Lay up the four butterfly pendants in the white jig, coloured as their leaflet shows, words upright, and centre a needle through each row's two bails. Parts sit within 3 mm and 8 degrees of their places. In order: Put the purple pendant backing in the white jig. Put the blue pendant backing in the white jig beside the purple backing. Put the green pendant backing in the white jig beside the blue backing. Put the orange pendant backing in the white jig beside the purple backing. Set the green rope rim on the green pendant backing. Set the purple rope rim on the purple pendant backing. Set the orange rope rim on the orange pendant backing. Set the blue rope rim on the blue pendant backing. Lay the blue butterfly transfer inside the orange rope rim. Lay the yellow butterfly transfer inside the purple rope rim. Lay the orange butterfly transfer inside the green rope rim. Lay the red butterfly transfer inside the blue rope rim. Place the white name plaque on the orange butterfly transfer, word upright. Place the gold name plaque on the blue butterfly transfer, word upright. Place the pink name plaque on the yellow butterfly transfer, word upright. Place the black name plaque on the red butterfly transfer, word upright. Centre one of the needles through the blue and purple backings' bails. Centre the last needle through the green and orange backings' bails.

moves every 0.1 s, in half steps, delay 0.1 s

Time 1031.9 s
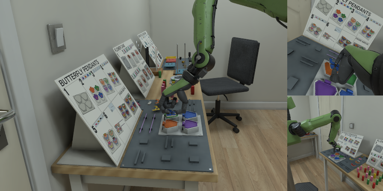C519 R522591460496599484402499522010t517528607i518563608m506543571r490541563e564480493

R500524500t500502499e513532512
Rm500500499
Rr500501499
hold
hold
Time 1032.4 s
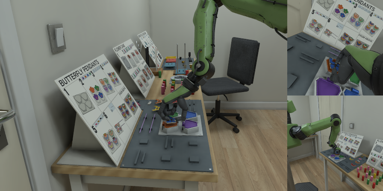C519 R522595460495598484402498521009t517529607i518563608m506543571r490541563e565484494

hold
Rt499500499
hold
Rt500500499r500499501
Rt500502499
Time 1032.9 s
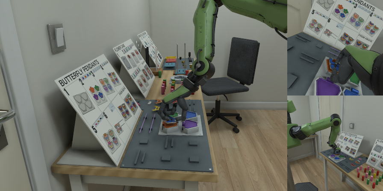C519 R522595460495598484402498521010t517528606i518563608m506543571r490541563e565484494

Ri500497499r500500499
R500502500t500503499i501497499m500501499
R500506500499500496500t500502499m500501498r500501498
R500510500t500501499
R500510500499500496500i500498499
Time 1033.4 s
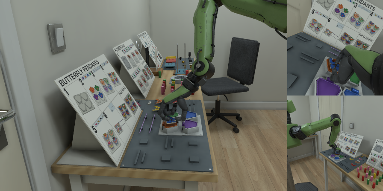C519 R522596460496598483402500521010t517529607i518563608m506544569r490541562e565485494

R500506498m500500501r500499501
Rt500500499
R500502500m500499502r500499502
R500502500500500500500t500501499
R498500500t500502499
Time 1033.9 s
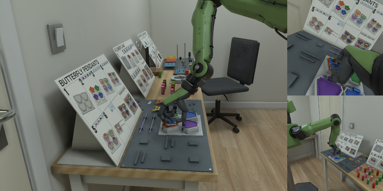C519 R522597460498599483402501521010t517528607i518563608m506543571r490540563e563485492

Ri500497499m500500499r500501499
Rt500501499i500498499r500500499
Rt500499500i500499500m500501500r500499500
Rt500498500i500501500m500500501r500499501
Rt500496501i500503500
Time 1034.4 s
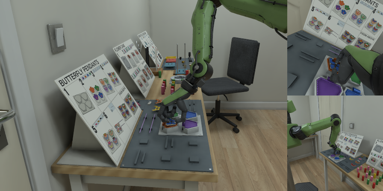C519 R522597460498599483402501521010t517528607i518563608m506544570r490540563e563485492

Rt500497500
Rt500500499i500504500m500500501
Rt500501499m500500502r500500501
Rm500500502r500500502
Rm500500502
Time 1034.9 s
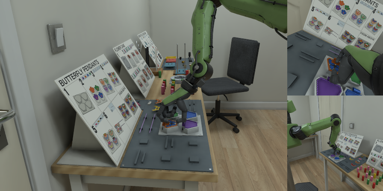C519 R522597460498599483402501521014t517526606i518568608m506543573r490540564e563485492

hold
hold
R502498500
R502492500e500492500
R500488500r500500501e498488498
Re498490498
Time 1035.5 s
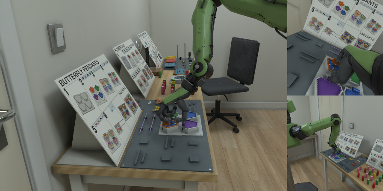C519 R522596460498599483402501521014t517526606i518568608m506543574r490540566e564483493

R500498500
hold
hold
R489494517498500502500t500498500i499502500
R477488537497500505500
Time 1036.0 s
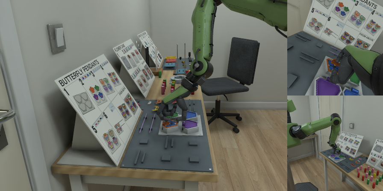C519 R521595461497598483402501521015t517526606i518568608m506543574r490540566e565484494

R466488562495500507500
R462490580496500509500
R464496591498500509500
R471500596497500507500
R482506598499500506500
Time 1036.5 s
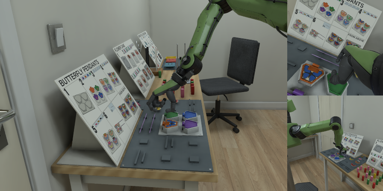C519 R512593482490597479402494521017t517524606i517570608m506543574r490540566e582492509

R490512598501502506500
R499518594501504504500
R504520587504506501500
R508518566508508498500
R507516542507508496500
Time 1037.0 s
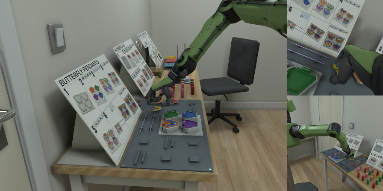C519 R512598506487597482403492524017t517524606i517570608m506543574r490540566e592500515

R504510520
hold
hold
hold
hold
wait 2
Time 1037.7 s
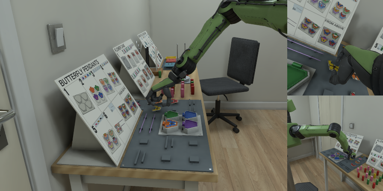C519 R512599508488598484404493526017t517524606i517570608m506543574r490540566e591501515

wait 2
R498506498503502495500
R496510499504504491500
R496512499504504491500
R498510498
R500508498501502496500
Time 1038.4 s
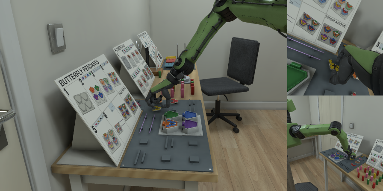C519 R512601508493599486404497528017t517524606i517570608m506543574r490540566e585498512

R500506500501502496500
hold
R500500498
hold
hold
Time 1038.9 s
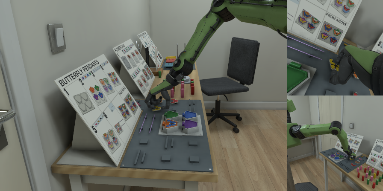C519 R512602508494599487404498529017t517524606i517570608m506543574r490540566e583498511

Rt500504500i500496500
Rt500505500i500495500
Ri500499500
R502500500i500501499
Ri500501499
Rt500501500
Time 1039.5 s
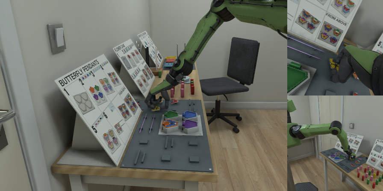C519 R512602508494599487404498529012t517529606i517570608m506543574r490540566e583498511

Rt500498499i500498499
Rt500500499i501495499m500500498r500501498
Rt500503498i501493498m500500497r500500497
Rm500500497r500500497
Rt501504499i501493497m500500497r500500497
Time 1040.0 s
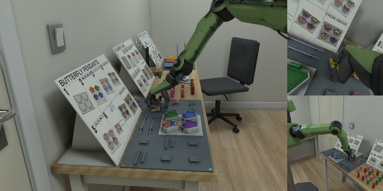C519 R511602508495599487404499529009t517531605i517567607m506543571r490540564e582498511

Ri501495498m500500497r500500497
Rt501504499i501495499m500500497r500500497
Rt500505498m500500497r500500497
Rt500506498m500500497r500501497
Ri501495499m500500497r500501497
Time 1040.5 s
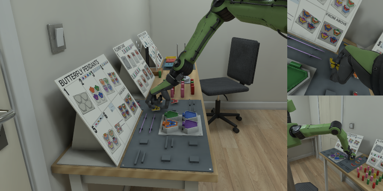C519 R512602508494599487404498529009t518530606i518565607m506543566r490541559e583498511

Rm500500497
R500498500
R500490500m500501498r500501499e498488498
R500476500e500476500
R502466500e500466500
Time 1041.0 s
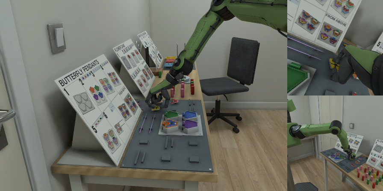C519 R512600508495599487404499529009t518530606i518565608m506544563r490542556e582495511

R502468500m500501500r500501499e500468500
R502482500i500495498e500482500
Re500496500
hold
hold
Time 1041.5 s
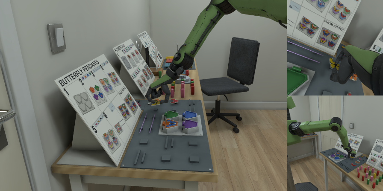C519 R512596508495599487404499529010t518530606i517565608m506545563r490543556e583491511

hold
R504496479498498502500
R509494457497496507500
R517494433497496507500
R524494417499496504500
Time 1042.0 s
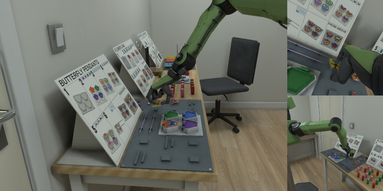C519 R514595500492599486404496527010t518530606i517565608m506545563r490543556e585491512

R528492410498496502500
R534490409498496500500
R540490410500496500500
R547488412500496498500
R552486418500496498500
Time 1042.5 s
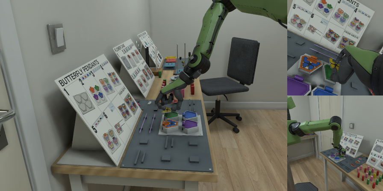C519 R523593476491599485403495524010t518530606i517565608m506545563r490543556e582488510

R555482423
R557482429500498498500
R556480437
R547482451500498498500
R532486467
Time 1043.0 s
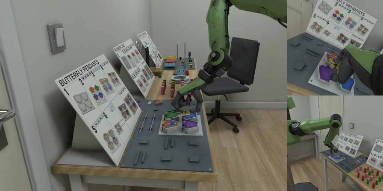C519 R538587459493599485403496522010t518530606i517565608m506545563r490543556e578485507

R517492482
hold
hold
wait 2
R500502500
R500512500e502512502
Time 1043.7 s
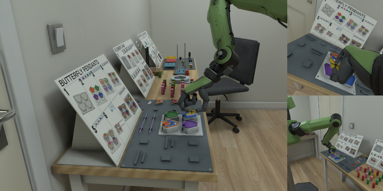C519 R540586456494599485402497522010t518530606i517565608m506545563r490543556e577484506

R500526500e502528502
R500538498e498538498
R500540498e498538498
R500530498e500530500
hold
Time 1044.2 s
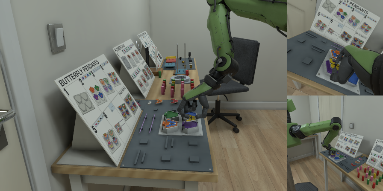C519 R540593457493599485402497522010t518530606i517565608m506545563r490543556e577492506

hold
hold
hold
hold
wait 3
R500506500500498498500
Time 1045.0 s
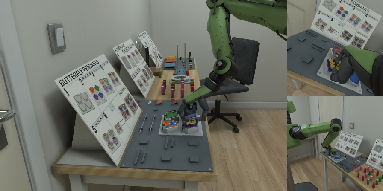C519 R540595456493599485402497522010t518530606i517565608m506545563r490543556e577493506

R500510500497496496500
R500512500497498496500
R500508500497500496500
hold
R500502500
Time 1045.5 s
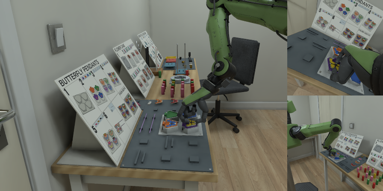C519 R540597456497598483402500520010t518530606i517565608m506545563r490543556e577494506

Rt499505497i501496499
hold
Rt500504498i501497499
Rt501501500i500498499
Rt501499501i500500499
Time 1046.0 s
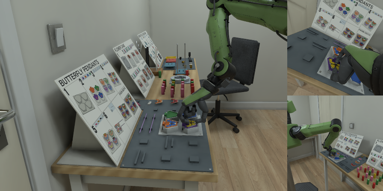C519 R540597457497598483402500520010t517531605i518566609m506545563r490543556e577494506

Rt500497501i499502499
Rt500497501
Rt500497500m500499503r500499503
Rm500499506r500499505
Rr500499505
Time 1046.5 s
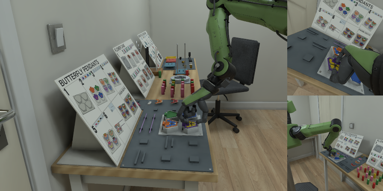C519 R540597457497598483402500520014t518527606i517568608m506544566r490542558e577494506

Rm500500506r500499506
Rm500500506r500499505
Rr500499504
R500498500
R500490500e500490500
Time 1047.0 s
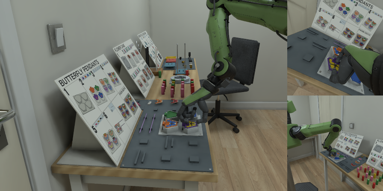C519 R540597457497598483402500520014t518527606i517568608m506544574r490540565e577494506

R500474500r500500501e500474498
R500462500e500462500
R500462500e500462500
R500474500e500474500
hold
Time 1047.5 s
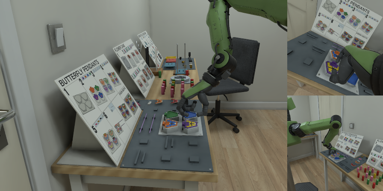C519 R540589456497598483402500520014t518527606i517568608m506544574r490540566e577486506

hold
hold
hold
R485504515500498502500t499497500i500502500
R465510536499498504500
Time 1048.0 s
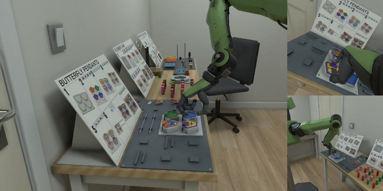C519 R539590458496598483402500520015t517526606i517568608m506544574r490540566e578487507

R447518560497498505500
R438524576496498503500
R438522586496496501500
R442516592496496501500
R451510598496496501500
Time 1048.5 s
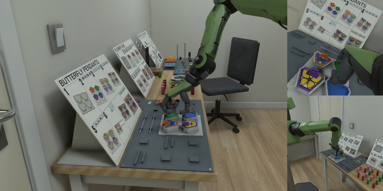C519 R524595478495598479401498517018t517524606i517570608m506544574r490540566e587492513

R458504603496496501500
R467498605496496501500
R475492607498496500500
R482486608
R490482606500498500500
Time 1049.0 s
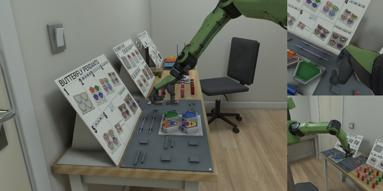C519 R515594506495597476401498513018t517524606i517570608m506544574r490540566e592496515

R495478603502498500500
R500476598504500499500
R504484579508502498500
R505494554508504498500
R502498528506502499500
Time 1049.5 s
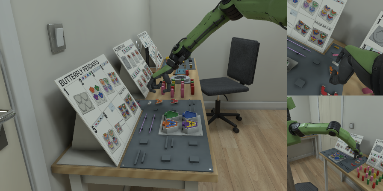C519 R515590529496598480401499514018t517524606i517570608m506544574r490540566e593497516

hold
hold
hold
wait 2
R500510500e502510500
R500526500e502526500
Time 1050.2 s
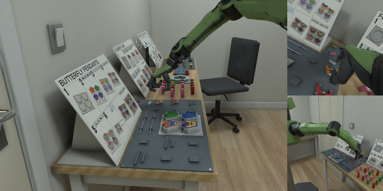C519 R515590531496598481401499514018t517524606i517570608m506544574r490540566e593498516

R500540500e500540500
R498542500e500542500
R498534500e500534500
R500516498
hold
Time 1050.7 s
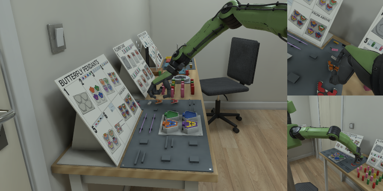C519 R515599531496598481401499514018t517524606i517570608m506544574r490540566e593507516

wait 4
R500500500
hold
hold
hold
R500506500504502499500
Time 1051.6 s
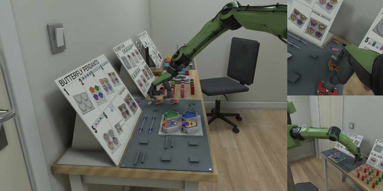C519 R515599530496598481401499514018t517524606i517570608m506544574r490540566e593507516

R500512498506504501500
R500512498506504501500
R500508498506504499500
R500508498504504499500
R500506498
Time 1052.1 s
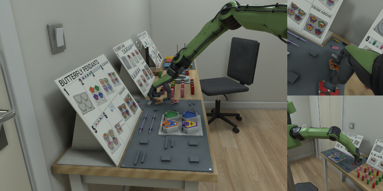C519 R515602530496599486402498517018t517524606i517570608m506544574r490540566e592506515

hold
R500500500502500500500
hold
hold
Rt500504500i500496500
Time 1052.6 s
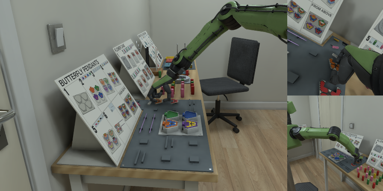C519 R515602530496599487402498518018t517524606i517570608m506544574r490540566e592507515

Rt501505500i501495500
Ri501495500
Ri500497500
Rt500501500
Rt500499500
